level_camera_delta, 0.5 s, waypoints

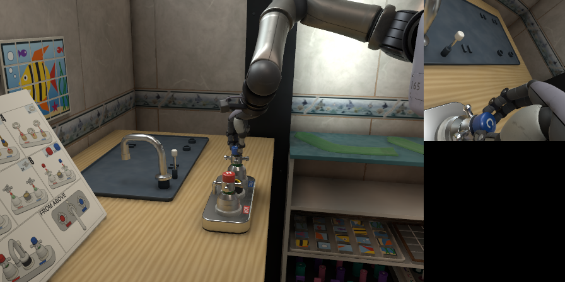R 62 285 884, 0 100 0, -32 0 95, 18, tips 13 25 104, 20 56 105, 4 55 105, -8 34 50. Base. Camera 396, 0 29 96, 100 -1 0

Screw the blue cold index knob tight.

R499499501500647500486t501512496i499492498m500493497r500502498 B500500500
